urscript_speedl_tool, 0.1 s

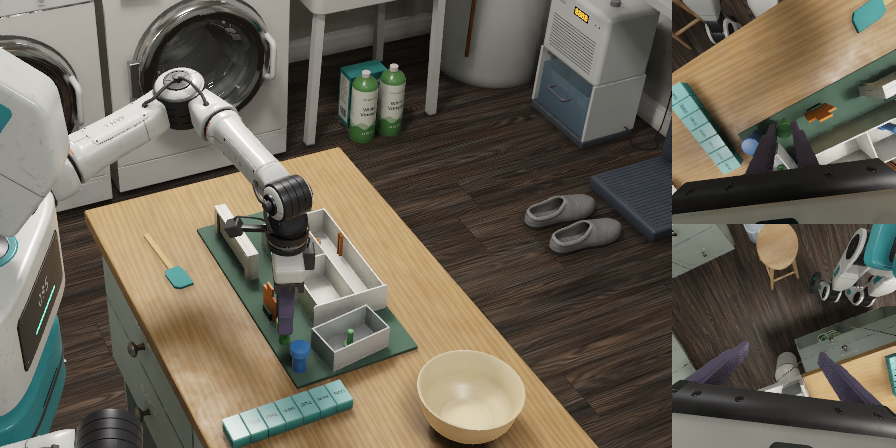R -174 1090 691, 0 100 0, 6 0 100, 128. L -25 1304 1372, 0 100 0, -11 0 99, 27. Base. Camera 1362, 3 62 78, 100 -5 0

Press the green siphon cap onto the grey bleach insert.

speedl(in_tool([0.000, 0.000, 0.000, 0.00, 0.00, 0.00]), a=5) # right
rq_move(0) # right
speedl(in_tool([0.000, 0.000, -0.090, 0.00, 0.00, 0.00]), a=5) # left
rq_move(254) # left
set_base([0.000, 0.000, 0.00])
